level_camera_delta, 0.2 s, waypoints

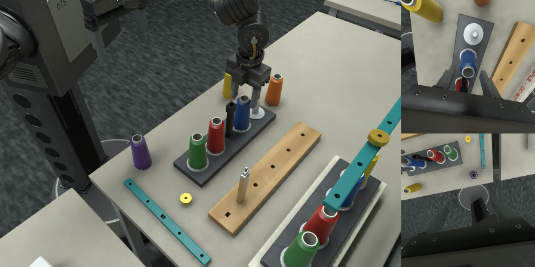R -166 360 575, 0 100 1, -66 0 -75, 96. L 121 579 652, 0 100 0, 73 0 -68, 56. Base. Camera 715, 0 75 67, 100 0 0

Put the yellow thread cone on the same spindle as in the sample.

R527516481500518500467 L499472510500500500504 B500500500
